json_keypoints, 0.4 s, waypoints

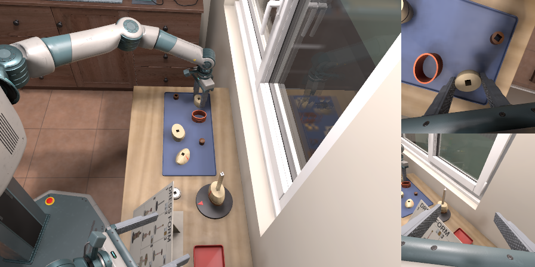R 629 -189 401, 71 55 -43, 67 -72 18, 128. L 662 599 31, -5 -3 -100, -54 84 0, 59. Base. Camera 666 -423 1189, 2 58 -81, 99 9 8
{"right": {"points": [543.3, -255.9, 452.1, 579.8, -135.9, 387.7, 678.4, -243.1, 413.8]}, "left": {"points": [668.3, 602.7, 150.7, 640.9, 632.4, 31.0, 683.9, 566.1, 30.8]}, "base": [0.0, 0.0, 0.000]}

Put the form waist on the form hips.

{"right": {"points": [543.4, -255.8, 452.1, 579.8, -135.8, 387.7, 678.5, -243.0, 413.8]}, "left": {"points": [670.6, 582.3, 204.9, 643.4, 603.6, 84.9, 688.1, 551.1, 85.3]}, "base": [-0.1, 0.1, 0.000]}
